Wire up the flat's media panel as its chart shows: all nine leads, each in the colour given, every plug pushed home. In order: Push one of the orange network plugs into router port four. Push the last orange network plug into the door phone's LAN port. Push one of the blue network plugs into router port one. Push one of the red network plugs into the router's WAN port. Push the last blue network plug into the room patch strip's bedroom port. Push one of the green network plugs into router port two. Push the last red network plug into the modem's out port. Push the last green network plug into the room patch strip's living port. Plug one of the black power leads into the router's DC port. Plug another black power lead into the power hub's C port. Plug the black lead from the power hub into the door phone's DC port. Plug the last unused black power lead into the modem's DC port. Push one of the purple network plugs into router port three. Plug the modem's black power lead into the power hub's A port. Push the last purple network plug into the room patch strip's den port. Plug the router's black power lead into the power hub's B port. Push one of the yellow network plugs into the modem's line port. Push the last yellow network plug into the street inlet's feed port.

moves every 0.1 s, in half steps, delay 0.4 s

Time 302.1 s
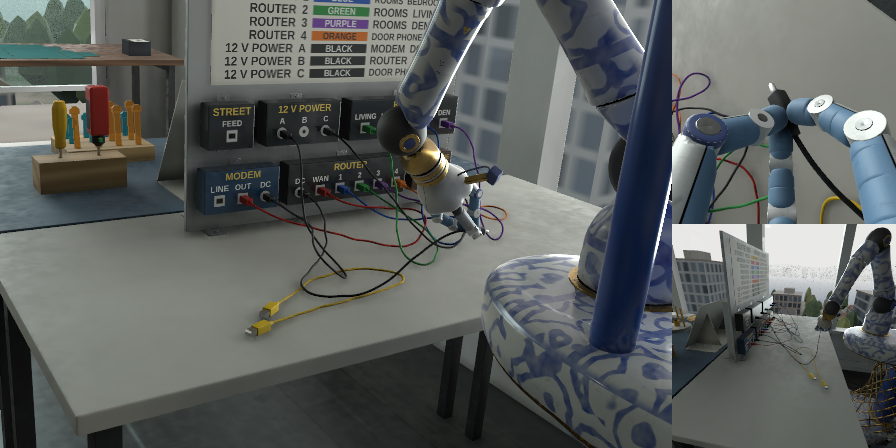C519 R562599559554570546447571454004t500494644i511505645m489504646e562485507

R447468527501450503500
R449468528502450501500
R449468530504450501500t500509495i474491482m527492482
R448470532503452503500
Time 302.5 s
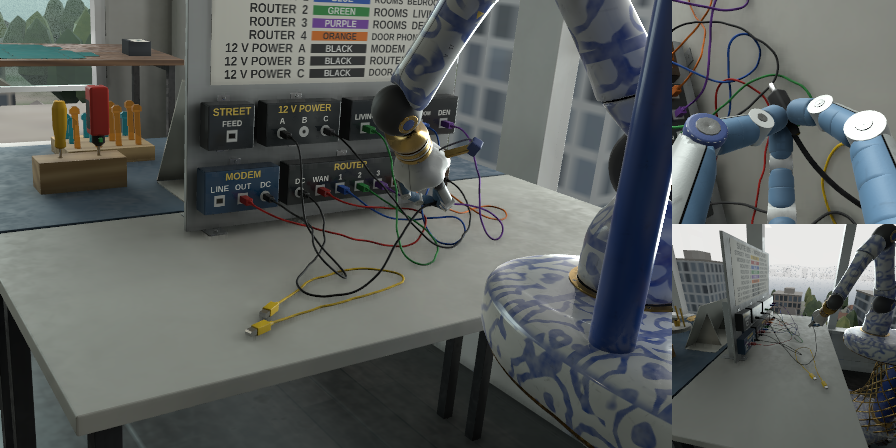C519 R548590566534569563467572439004t500494644i511505645m489504646e568481504

R449472534501452503500
R448472538501450503500
R447476542501450503500
R447478548501450503500t500513492i478488485m523490485
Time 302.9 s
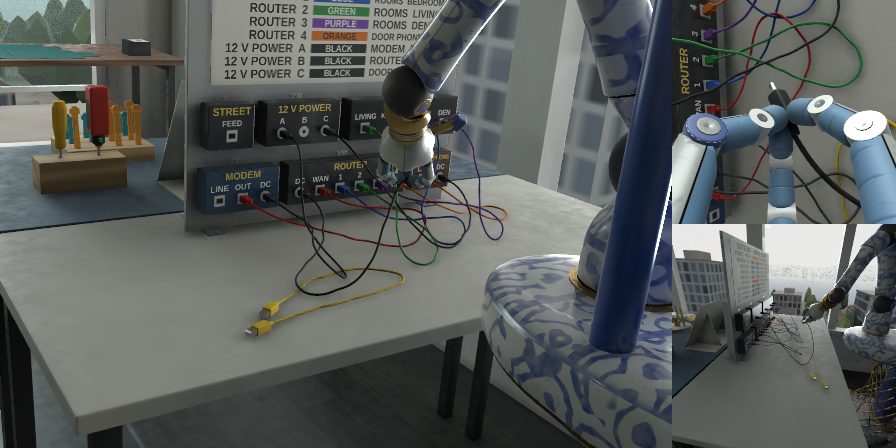C519 R535583573508568573492573432004t500494644i511505645m489504646e575477503

R447482557501450503500m523490484
R444488564501450504500
R444496571499452504500t500509495i481490488m520492488
R446500579499454502500t500505497i486493492m515495492
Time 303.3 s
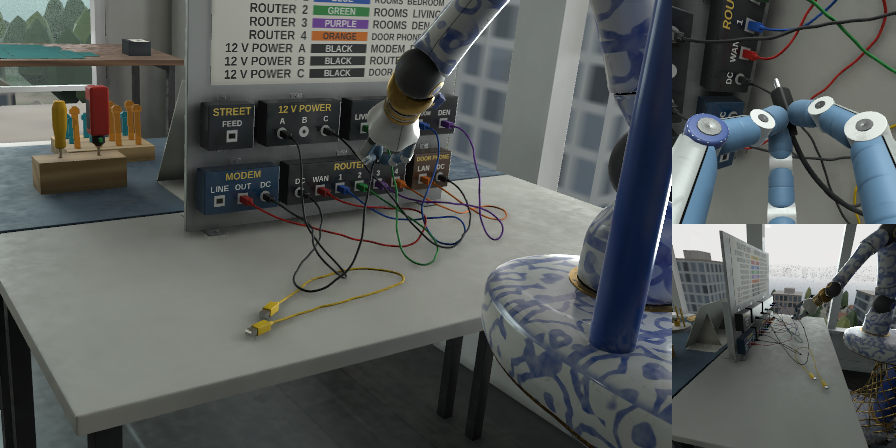C519 R523577581480567571516574434003t500495644i510506645m489503645e580476504

R452500579499464504500t500501500i492496496m510498496
R461500572498480506500t500499500i494497497m507500497
R468500555499492504500
R475502538m508499497
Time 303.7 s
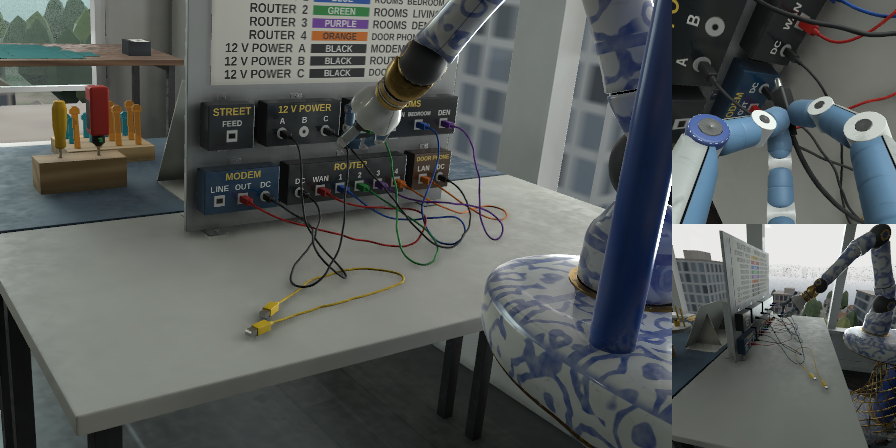C519 R510575595456567560538574445002t500496643i510505645m489502645e580478516

R486504523t500501500i493497497
hold
R500500500
hold
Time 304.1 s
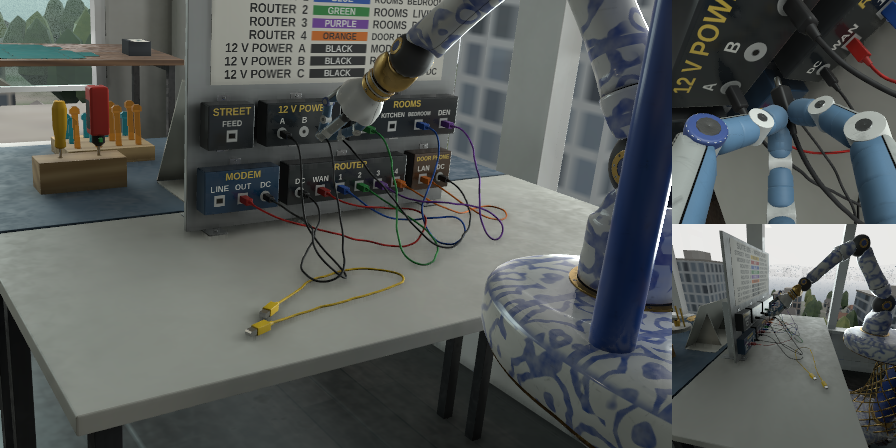C519 R500575610445567551547574453004t500494644i511505646m489503646e582486533

hold
R509500484
R519500466
R523504446
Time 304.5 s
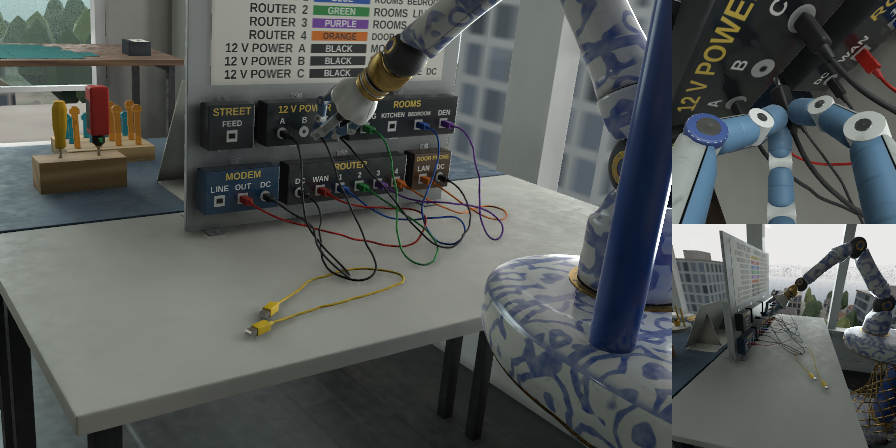C519 R498575613445567550547575452004t500494644i511505646m489503646e581488535

R519512433501498498500
R504520428
R485528428499498497500
R470536434497498497500
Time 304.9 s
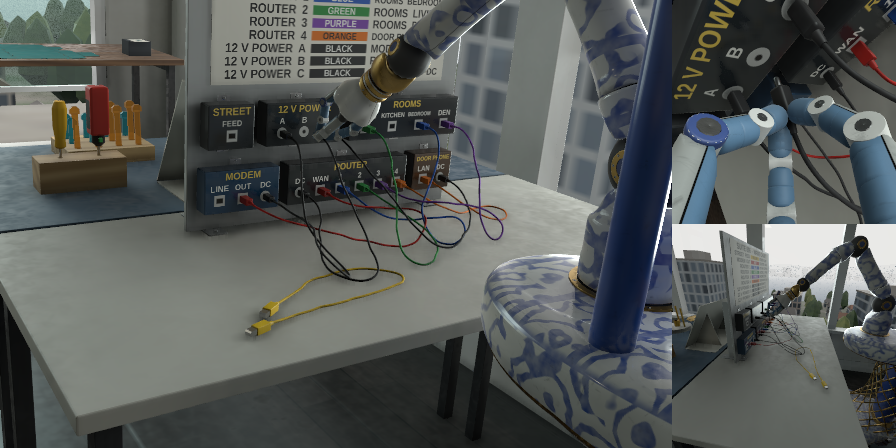C519 R500575609445566551546575452004t500494644i511505646m489503646e583486533

R460538439
R454538446499498496500
R449540450e438516478
R448540452499500497500
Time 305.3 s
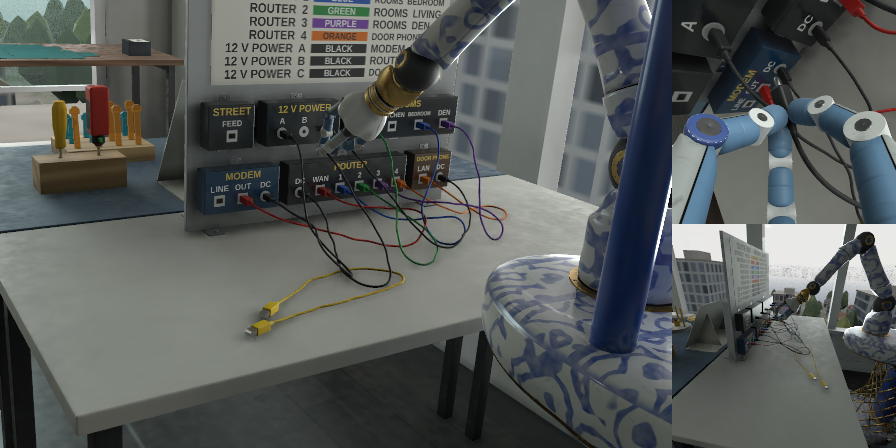C519 R501580594445567550548575453004t500494644i511505646m489503646e584482528

R448538452499500497500
R448538452499498497500
R446540452499498497500
R448540452
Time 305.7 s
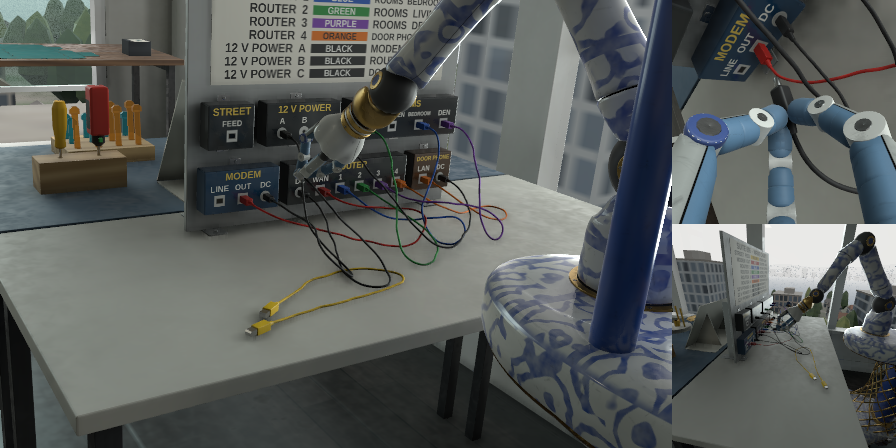C519 R491589581446568549550573453004t500494644i511505646m489503646e572485525

R448540452501500498500
R450540453
R449542455
R451546455e451542474
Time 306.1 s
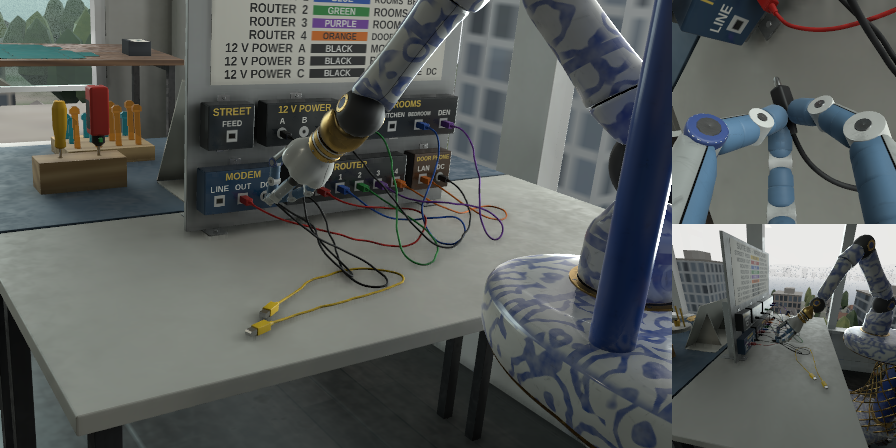C519 R479597571447570548551571453004t500494644i511505646m489503646e560491521

R456548459e455544477
R469550471500500500500
R482548484
R492538493
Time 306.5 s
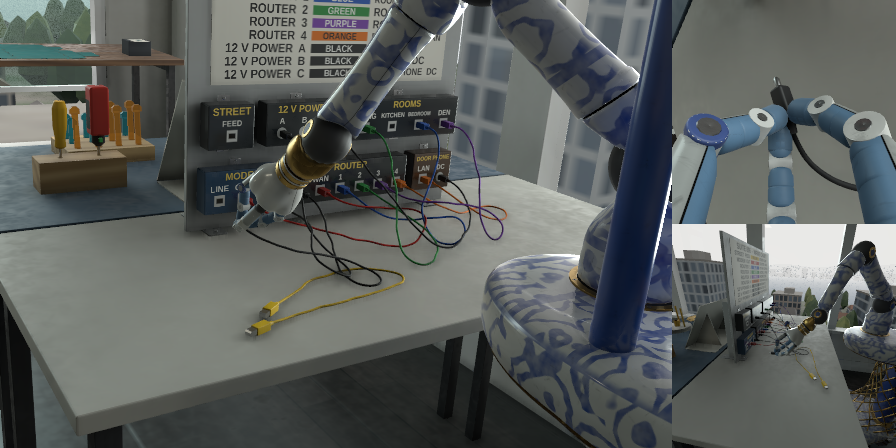C519 R467607560447570548552571453004t500494644i511505646m489503646e549499516

R499528497
hold
hold
R502500501
